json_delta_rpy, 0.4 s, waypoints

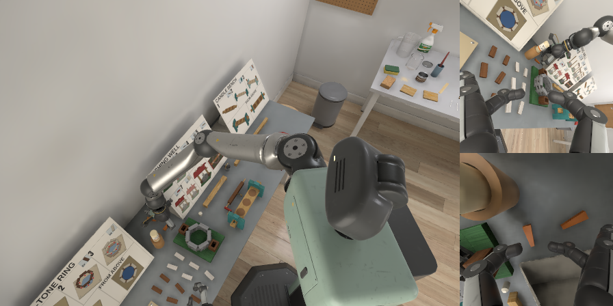R 557 -352 31, 1 0 -100, 69 -72 1, 38, tips 0 -31 129, 23 101 131, 0 25 131, -23 100 132. L 432 -13 164, 40 -83 -38, -40 -54 74, 34, tips 0 27 129, 23 -100 132, 0 -25 131, -23 -100 132. Base. Camera 335 203 1295, -8 -58 -81, -99 12 1

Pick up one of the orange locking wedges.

{"right": {"position": {"x": -4.6, "y": -1.4, "z": -4.0}, "rotation": {"roll": 0.2, "pitch": 0.6, "yaw": -1.9}, "grip": 0.28, "thumb": {"thumb_x": 0.0, "thumb_y": 3.5, "thumb_z": -0.8}, "index": {"index_x": 0.0, "index_y": 2.0, "index_z": -2.0}, "middle": {"middle_x": 0.0, "middle_y": 0.8, "middle_z": 0.1}, "ring": {"ring_x": 0.0, "ring_y": 4.0, "ring_z": -3.0}}, "left": {"position": {"x": -0.2, "y": 0.0, "z": 0.0}, "thumb": {"thumb_x": 0.0, "thumb_y": -0.2, "thumb_z": -0.3}, "index": {"index_x": 0.0, "index_y": -3.7, "index_z": -3.7}, "middle": {"middle_x": 0.0, "middle_y": -0.2, "middle_z": 0.3}, "ring": {"ring_x": 0.0, "ring_y": -3.7, "ring_z": -3.7}}, "base": {"forward": -0.1, "left": -0.1, "turn_left": 0.0}}
